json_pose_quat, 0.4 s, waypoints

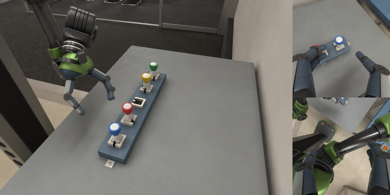R 218 -248 1426, 11 -1 -99, 61 -79 7, 126, tips 0 -75 146, 12 74 147, -12 74 147. L 479 -68 1017, 58 -35 -74, -52 -85 -1, 74, tips 0 46 145, 12 -45 147, -12 -45 146. Base. Camera 752 -384 1376, -26 70 -66, 94 33 -3
{"right": {"position": [0.218, -0.248, 1.426], "rotation": [0.023, 0.944, 0.326, 0.049], "gripper": 0.126, "thumb": [0.000, -0.075, 0.146], "index": [0.012, 0.074, 0.147], "middle": [-0.012, 0.074, 0.147]}, "left": {"position": [0.479, -0.068, 1.017], "rotation": [0.093, 0.895, -0.257, 0.352], "gripper": 0.074, "thumb": [0.000, 0.046, 0.145], "index": [0.012, -0.045, 0.147], "middle": [-0.012, -0.045, 0.146]}, "base": [0.000, 0.000, 0.000]}

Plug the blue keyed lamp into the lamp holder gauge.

{"left": {"position": [0.425, -0.048, 1.054], "rotation": [0.092, 0.896, -0.257, 0.350], "gripper": 0.075, "index": [0.012, -0.046, 0.147]}}
